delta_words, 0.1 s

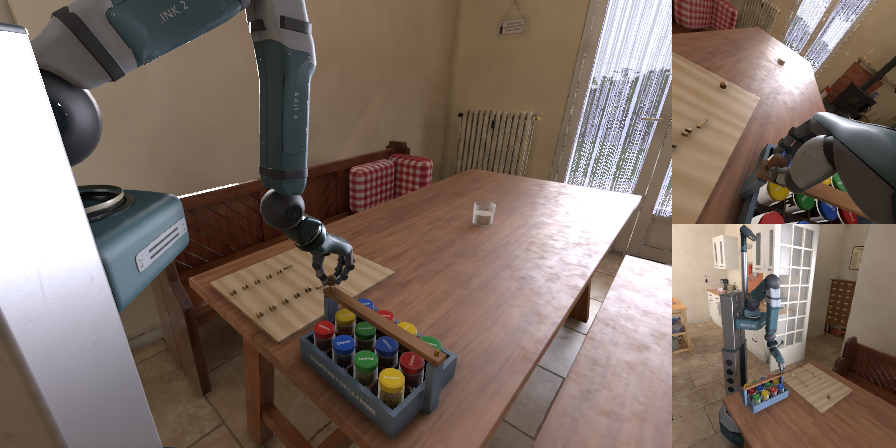R -19 403 650, -7 99 13, 88 0 48, 13, tips 16 32 124, 24 62 125, 6 59 125. Base. Camera 1303, -1 39 92, 100 2 0

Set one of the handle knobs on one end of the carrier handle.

R down 5 tipaway 0 close 13t501516495i499490497m500491496 B500500500
